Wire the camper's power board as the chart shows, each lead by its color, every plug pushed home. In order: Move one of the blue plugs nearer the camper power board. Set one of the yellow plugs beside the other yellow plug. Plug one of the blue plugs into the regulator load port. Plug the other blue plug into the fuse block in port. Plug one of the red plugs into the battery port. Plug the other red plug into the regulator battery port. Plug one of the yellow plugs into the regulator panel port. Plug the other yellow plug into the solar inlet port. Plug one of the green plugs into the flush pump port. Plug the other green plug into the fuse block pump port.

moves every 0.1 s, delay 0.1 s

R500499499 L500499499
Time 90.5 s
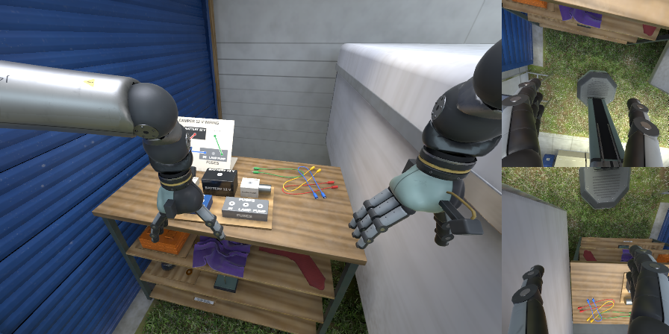C532 R570580314500600499400500510126t500425645i523574647m500574647r477574647e611493250 L464599331500600500600500490126t500576645i523426647m500426647r477426647e401507294 E506532

Ri500503499r500503499
Ri500511495r500511495
Ri500517491r500517491
Ri500520489r500520489
hold
Ri500513491r500513491
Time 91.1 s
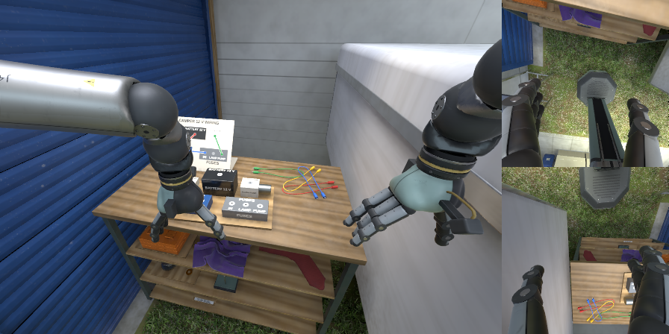C532 R570580314500600499400500510126t500425645i523592638m500574647r477592638e611493250 L464599331500600500600500490126t500576645i523426647m500426647r477426647e401507294 E506532

Ri500507494r500507494
hold
Ri500504496r500504496
L502499500501504500500
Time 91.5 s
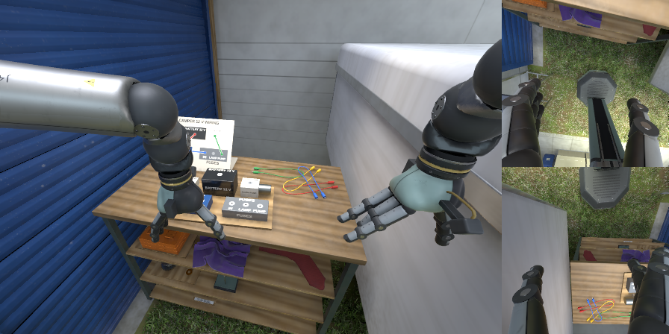C532 R570580314500600499400500510126t500424645i523599632m500574647r477599632e611493250 L464599331500600500600500490126t500576645i523426647m500426647r477426647e401507294 E506532

L506498501502511500500
L510504503504519500500
L514514505505526500500
L516527506505532501500
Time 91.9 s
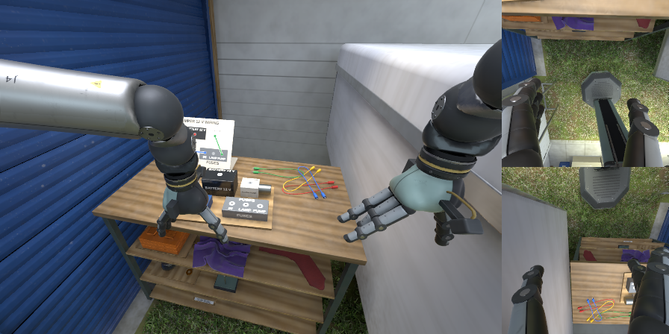C532 R570580314500600499400500510126t500424645i523599633m500574647r477599633e611493250 L468600333501600504595501469126t500576645i523426647m500426647r477426647e403506294 E506532

L517536507506535502500e519508518
L517538507507534502500e521509518
L516537506506533503500
L514530504505527503500
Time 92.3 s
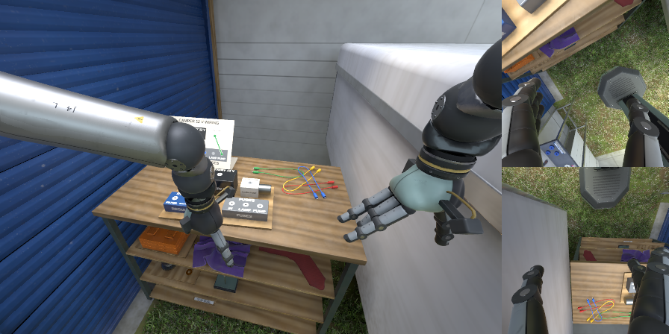C532 R570580314500600499400500510126t500424645i523599633m500574647r477599633e611493250 L476618337501599513563509423126t500576645i523426647m500426647r477426647e413511304 E506532

L511521503505520502500
L506512501503513501500
L502505500
L499500499501501500500
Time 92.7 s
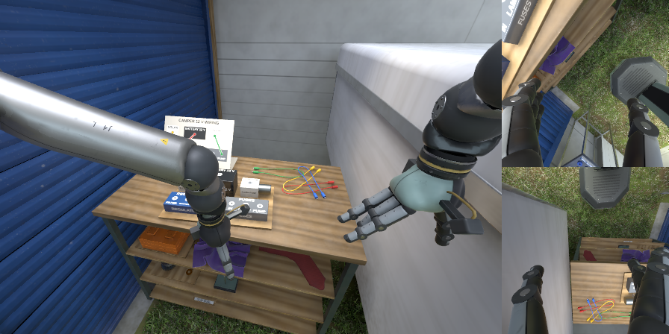C532 R570580314500600499400500510126t500424645i523599633m500574647r477599633e611493250 L479624338502599517546514412126t500576645i523426647m500426647r477426647e417513307 E506532

L499499499
hold
R499497499 L499497499
R499490499e499491502 L499490499e500491500
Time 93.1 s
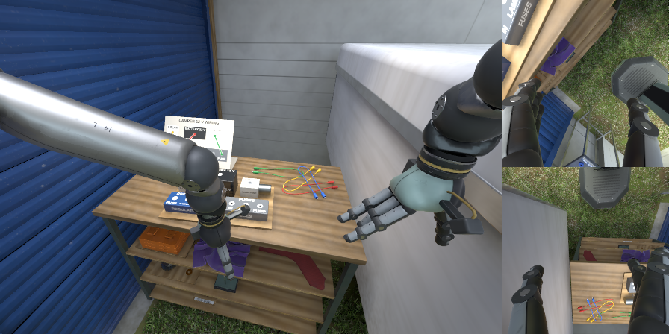C532 R570580314500600499400500510126t500424645i523599633m500574647r477599633e611493250 L479624338502598517545515412126t500576645i523426647m500426647r477426647e417513307 E506532

R499481498e499482502 L499481499e501482500
R499476498e499477501 L500475499e501477500
R500475498e498478501 L500475498e500478500
R500478499e499479502 L500478499e500480501
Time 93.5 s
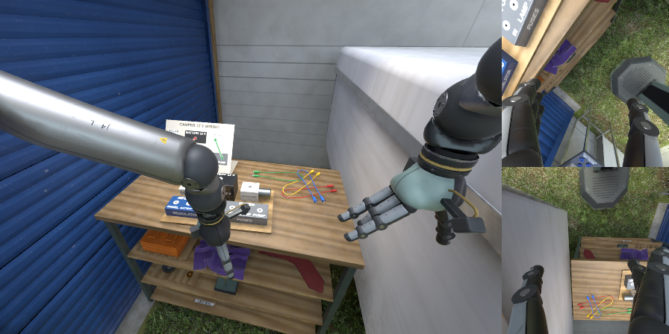C532 R570579314500600499400500510126t500424645i523599633m500574647r477599633e611494249 L479623338502598517545515412126t500576645i523426647m500426647r477426647e417514306 E506532

R499484499e501481505 L499485499e501483503
L499493499
hold
L500500499
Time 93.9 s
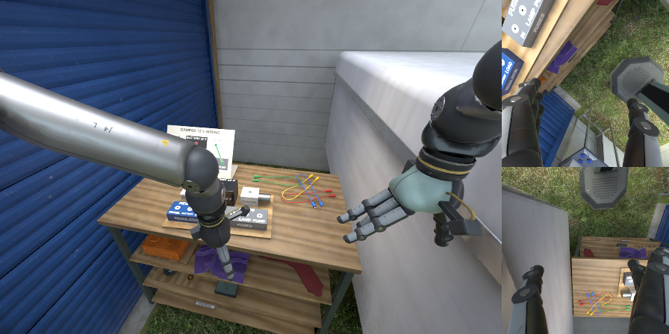C532 R570581314500600499400500510126t500424645i523599633m500574647r477599633e611493250 L479624338502598517545515412126t500576645i523426647m500426647r477426647e417513307 E506532

hold
hold
hold
B504502502
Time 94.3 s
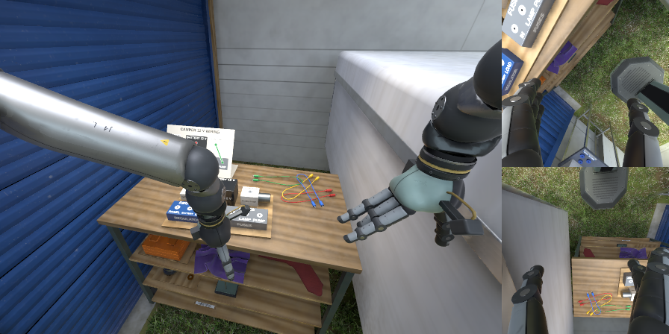C532 R570580313500600499400500510126t500424645i523599633m500574647r477599633e611493250 L479624338502598517545515412126t500576645i523426647m500426647r477426647e417513307 E506532

B510506506
B517511510
B523516514
B530520518
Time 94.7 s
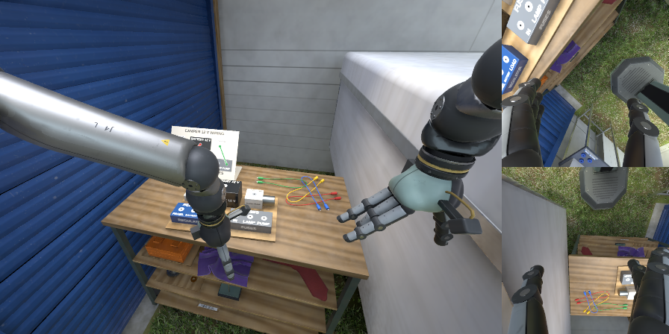C532 R569580314499600499400500510126t500424645i523599633m500574647r477599633e611493250 L479624339501598518545515412126t500576645i523426647m500426647r477426647e418513307 E506532

B536524521
B541527524
B545530527
B549533530
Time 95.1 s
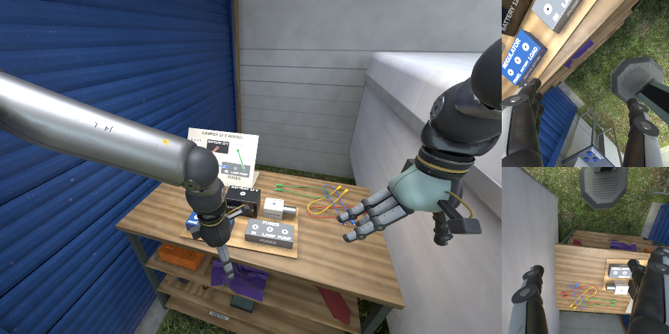C532 R569580314500600499400500510126t500424645i523599633m500574647r477599633e612493247 L479624338502598517546515412126t500576645i523426647m500426647r477426647e419513306 E506532

R498499500 B550535531
B554537533
B555538533
B556538534
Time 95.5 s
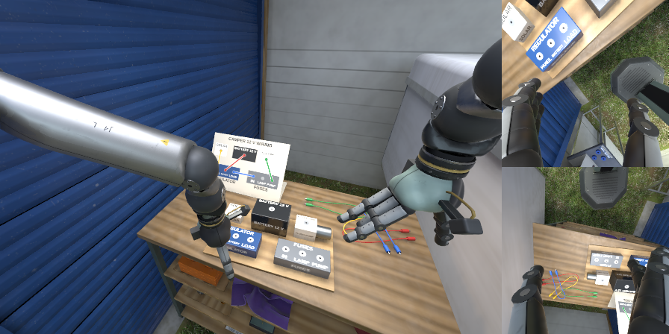C532 R569580314500600499400500510126t500424645i523599633m500574647r477599633e611493250 L479624338502598517545515412126t500576645i523426647m500426647r477426647e417513307 E506532

B555538533
B554537533
B551534531
B548532529
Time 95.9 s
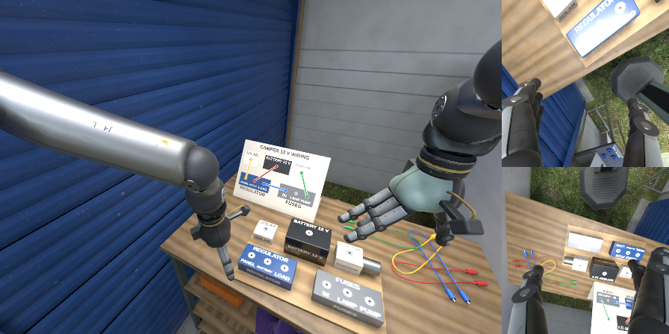C533 R570580313500600499400500510126t500424645i523599633m500574647r477599633e611493249 L479624337502599517545514412126t500576645i523426647m500426647r477426647e418513306 E506532

B545531527
B540527524
B534523521
B529519518
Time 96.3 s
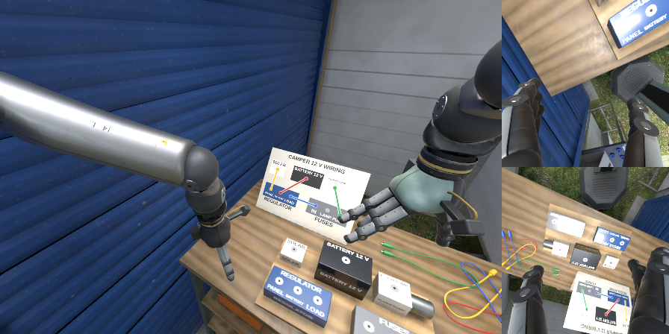C533 R570580313500600499400500510126t500424645i523599633m500574647r477599633e612493248 L479624337502599517545514412126t500576645i523426647m500426647r477426647e418513306 E506532

B523515513
B516510509
B509506505
hold
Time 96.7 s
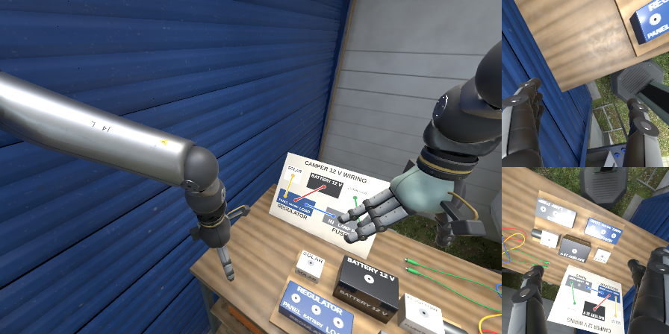C533 R570580313500600499400500510126t500424645i523599633m500574647r477599633e612493248 L479624337502599517545514412126t500576645i523426647m500426647r477426647e418513306 E506532

hold
hold
hold
hold
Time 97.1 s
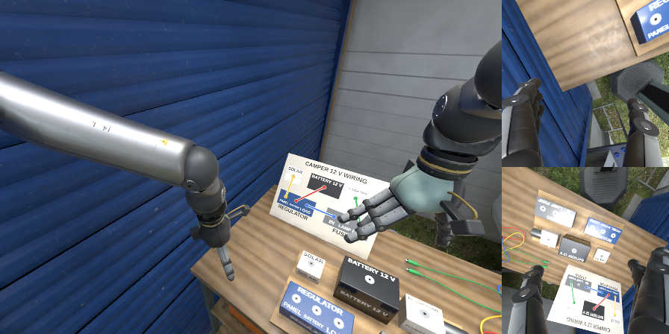C532 R570580314500600499400500510126t500424645i523599633m500574647r477599633e611493250 L479624338502598517545515412126t500576645i523426647m500426647r477426647e417513307 E506532

hold
hold
hold
hold
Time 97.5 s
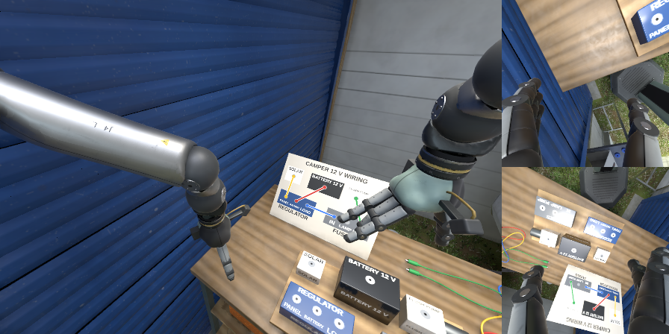C533 R570580314500600499400500510126t500424645i523599633m500574647r477599633e611493250 L479624338502599517545515412126t500576645i523426647m500426647r477426647e417513307 E506532

hold
E496501
E478507
E449516
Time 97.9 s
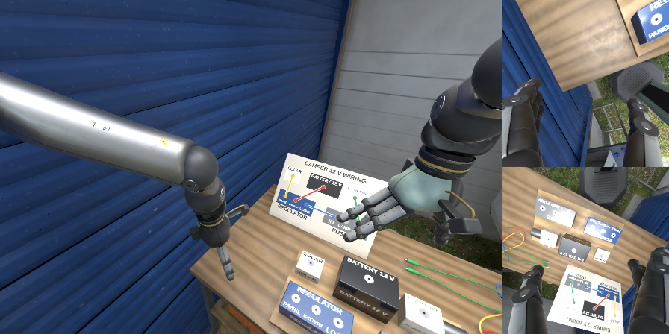C533 R569580314500600499400500509126t500424645i523599633m500574647r477599633e611493251 L478624338502598517546515413126t500576645i523426647m500426647r477426647e416513306 E506533

E416526
E386534
E364541
E354544
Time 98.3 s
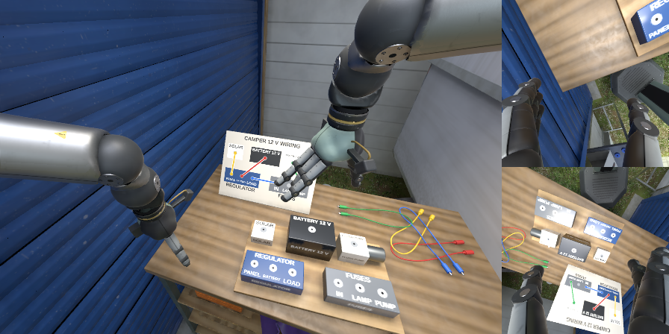C539 R533578334500600499404500472126t500424645i523599633m500574647r477599633e595491290 L440621322495598517575515436126t500576645i523426647m500426647r477426647e394510271 E484539

E355545
E366541
E388534
E420524
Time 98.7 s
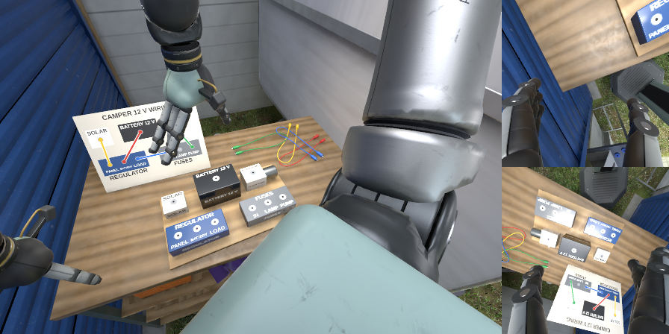C550 R466574335501600499438500421126t500424645i523599633m500574647r477599633e542487335 L397618271486598511599515491126t500576645i523426647m500426647r477426647e390507203 E449550

hold
hold
hold
hold
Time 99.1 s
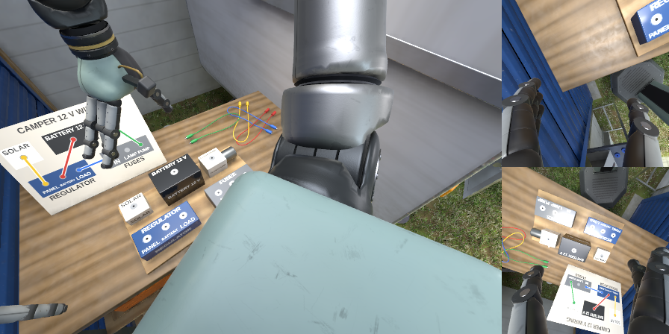C554 R445573326501600499456500410126t500424645i523599633m500574647r477599633e519486342 L390616249484598508598515512126t500576645i523426647m500426647r477426647e398505181 E437554

hold
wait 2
R506498510t500502500m500498500
R511497523t500506500m500494500
R516497534t500509500m500491500
